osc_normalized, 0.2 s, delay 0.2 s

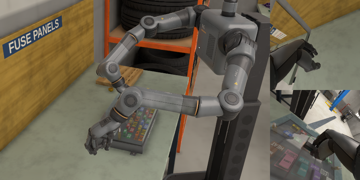R 497 72 105, 1 -2 -100, -90 43 -2, 13, tips 17 32 123, 25 61 125, 6 61 124, -14 43 56. L 668 437 168, -1 1 -100, -98 -17 1, 30, tips 17 -24 124, 26 -70 125, 6 -70 124, -13 -40 67. Base. Camera 739 1327 872, -18 -87 -46, -98 18 5

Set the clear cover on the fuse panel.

[0.000, 0.000, 0.000, 0.000, 0.000, 0.000, 0.99, 0.000, 0.000, 0.000, 0.000, 0.000, 0.000, 0.000, 0.000, 0.000, 0.000, 0.000, 0.000, 0.000, 0.000, 0.000, 0.000, 0.000, 0.000, 0.36, 0.000, 0.000, 0.000, 0.000, 0.000, 0.000, 0.000, 0.000, 0.000, 0.000, 0.000, 0.000, 0.000, 0.000, 0.000]
